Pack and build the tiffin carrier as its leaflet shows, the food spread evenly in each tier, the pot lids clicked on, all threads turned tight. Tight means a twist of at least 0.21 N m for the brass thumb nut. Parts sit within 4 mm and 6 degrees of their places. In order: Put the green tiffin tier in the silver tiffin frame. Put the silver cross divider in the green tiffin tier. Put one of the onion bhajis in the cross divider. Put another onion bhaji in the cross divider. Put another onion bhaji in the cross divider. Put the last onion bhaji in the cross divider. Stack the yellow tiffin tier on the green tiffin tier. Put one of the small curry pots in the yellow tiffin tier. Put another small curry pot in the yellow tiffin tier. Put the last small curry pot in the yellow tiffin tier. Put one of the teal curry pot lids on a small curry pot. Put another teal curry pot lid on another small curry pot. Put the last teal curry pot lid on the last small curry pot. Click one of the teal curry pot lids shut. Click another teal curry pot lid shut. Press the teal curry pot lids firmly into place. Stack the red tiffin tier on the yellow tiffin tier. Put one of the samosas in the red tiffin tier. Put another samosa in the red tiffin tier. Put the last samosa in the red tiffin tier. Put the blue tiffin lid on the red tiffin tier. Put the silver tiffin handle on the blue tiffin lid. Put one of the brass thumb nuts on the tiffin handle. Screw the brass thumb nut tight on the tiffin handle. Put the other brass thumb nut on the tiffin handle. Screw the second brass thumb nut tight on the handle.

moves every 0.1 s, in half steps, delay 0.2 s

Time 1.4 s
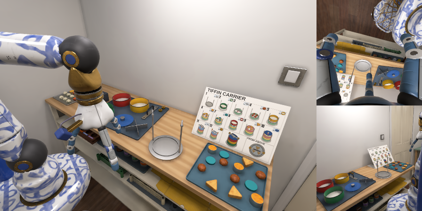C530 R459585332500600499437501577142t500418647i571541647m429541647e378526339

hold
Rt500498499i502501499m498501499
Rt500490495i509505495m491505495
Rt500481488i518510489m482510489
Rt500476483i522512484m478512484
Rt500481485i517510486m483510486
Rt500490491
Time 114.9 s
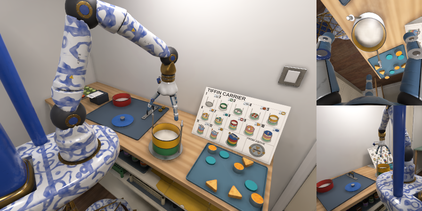C530 R510604414500600500600500494142t500413644i575543645m425543644e443503386

B510465500
B512454500
B514446500
B516441499
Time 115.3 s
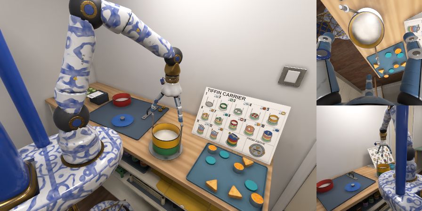C530 R518604408500600500600500494142t500413644i575543645m425543644e454503378

B516441499
B515446500
B513454500
B510465500
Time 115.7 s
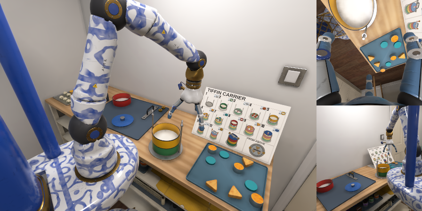C530 R537604395499600500600501493142t500413644i575543645m425543644e470503367

B505480500
hold
hold
hold
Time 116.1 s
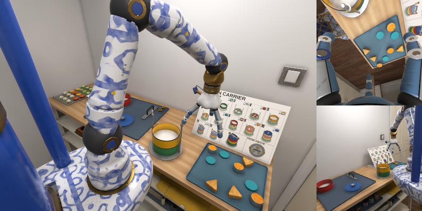C530 R549604386499600501600501494142t500413644i575543645m425543644e483503358

hold
hold
hold
hold
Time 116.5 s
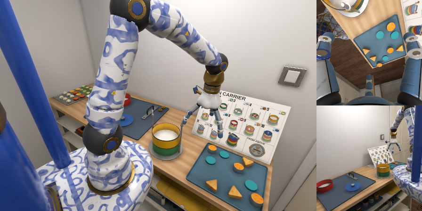C530 R549604386499600500600501494142t500413644i575543645m425543644e483503358

hold
R509488510502514501500t500509502i494497502m504498502
R520478519507528504500t500514502i489494502m509495502
R530486531511544509500t500514502i489494502m509495502
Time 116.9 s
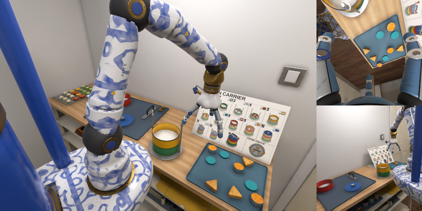C530 R549603387499600501599501490142t500414644i574543645m426543644e483503358

R538502537513554511500t500506501i491495500m509495501
R541520542514558513500t500504501i491495500m510495501
R541534540514560513500t500506500i490494500m511494500
R541554540513560515500t500507500i489494500m510494500
